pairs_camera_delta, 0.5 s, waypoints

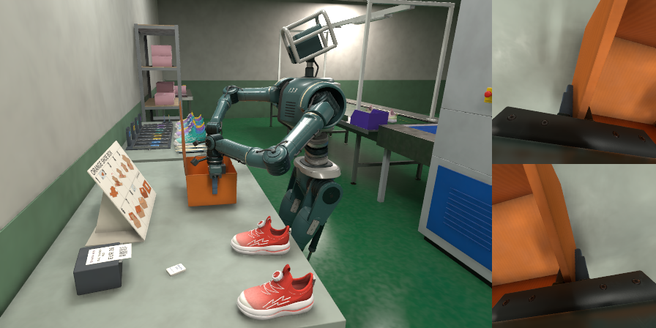R -168 29 1603, -4 96 29, -18 -29 94, 6. L -132 111 1341, -3 96 29, -18 -29 94, 6. Base. Camera 587, 1 -95 -30

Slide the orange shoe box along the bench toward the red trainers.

R: position x=+0 y=+0 z=+1 rotation rx=+0.0 ry=+0.1 rz=+0.0 grip=-6 | L: position x=+0 y=+0 z=+0 rotation rx=-0.1 ry=-0.1 rz=+0.1 grip=-6 | base forward=+15 left=+53 turn_left=+0.3
